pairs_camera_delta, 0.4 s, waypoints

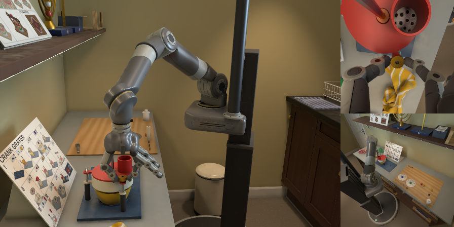R -164 214 1100, -4 92 39, 98 -4 19, 26, tips 0 -26 176, 30 123 158, 0 24 178, -30 124 157. Base. Camera 672, 3 -96 -28

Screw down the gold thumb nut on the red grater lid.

position x=+0 y=+0 z=-1 rotation rx=-1.0 ry=+29.3 rz=+11.9 grip=-17 thumb thumb_x=+0 thumb_y=+5 thumb_z=-2 index index_x=+0 index_y=-2 index_z=+1 middle middle_x=+0 middle_y=-9 middle_z=-3 ring ring_x=+0 ring_y=-2 ring_z=+2 | base forward=+0 left=+0 turn_left=+0.0
